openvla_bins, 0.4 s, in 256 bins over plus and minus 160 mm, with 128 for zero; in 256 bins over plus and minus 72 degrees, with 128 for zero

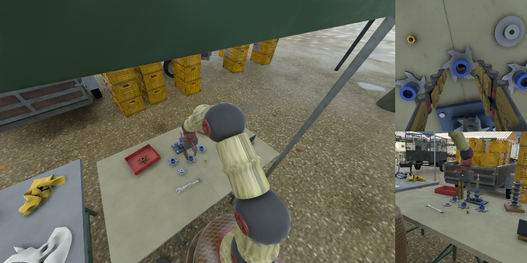R -50 166 952, -1 70 72, -91 29 -30, 50. Base. Camera 859, 0 -70 -71

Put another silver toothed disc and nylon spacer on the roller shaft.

128 143 143 128 128 128 97 128 128 128
